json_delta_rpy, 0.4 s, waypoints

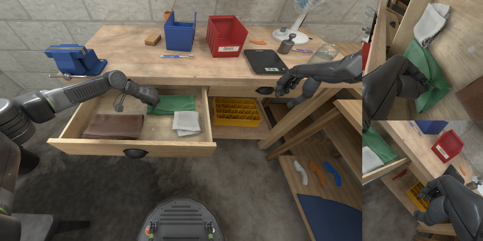R 437 -318 982, 0 1 -100, 96 29 0, 30, tips 15 24 125, 21 69 126, 4 69 126, -13 70 122, -27 72 109. L 607 143 767, 34 0 -94, 2 100 0, 0, tips 13 -38 125, 18 -54 127, 3 -52 126, -13 -47 122, -28 -49 110. Base. Head 0 46. Camera 144 -1 1270, 59 0 -81, 0 -100 0

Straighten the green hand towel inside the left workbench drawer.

{"right": {"position": {"x": 0.0, "y": -0.2, "z": -0.1}, "rotation": {"roll": -0.1, "pitch": 0.0, "yaw": -0.2}, "grip": 0.32, "thumb": {"thumb_x": -0.1, "thumb_y": -0.3, "thumb_z": 0.2}, "index": {"index_x": 0.0, "index_y": -0.1, "index_z": 0.0}, "middle": {"middle_x": 0.0, "middle_y": -0.1, "middle_z": 0.0}, "ring": {"ring_x": 0.0, "ring_y": 0.1, "ring_z": 0.0}, "little": {"little_x": -0.5, "little_y": 0.1, "little_z": 0.0}}, "left": {"position": {"x": 0.0, "y": -4.0, "z": -10.0}, "rotation": {"roll": 0.0, "pitch": 0.2, "yaw": 0.2}, "thumb": {"thumb_x": 5.7, "thumb_y": -31.4, "thumb_z": -14.5}, "index": {"index_x": 1.5, "index_y": 19.0, "index_z": -7.5}, "middle": {"middle_x": 1.6, "middle_y": 8.5, "middle_z": -4.1}, "ring": {"ring_x": 0.0, "ring_y": -0.7, "ring_z": 0.0}, "little": {"little_x": 0.1, "little_y": -0.4, "little_z": 0.0}}, "base": {"forward": 0.0, "left": 0.2, "turn_left": 0.0}, "head": {"pan": -0.2, "tilt": 0.0}}
